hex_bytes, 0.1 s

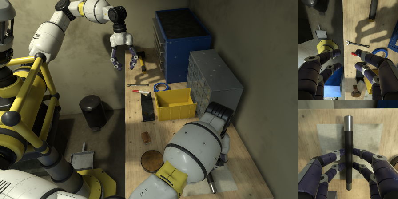R 218 844 443, 0 100 -1, -99 -1 -10, 20, tips 29 -20 234, 29 25 234, -29 25 234, -29 -21 233. L -211 692 1119, 2 99 -14, 100 0 10, 52, tips 29 39 234, 29 -39 235, -29 -39 235, -29 39 235. Camera 883, -4 68 73, 100 6 0

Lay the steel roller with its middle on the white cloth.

7FF7FC835800800800F99800800800800800800800800800800800800800800800800800800BE6800800800800800800800800800800800800
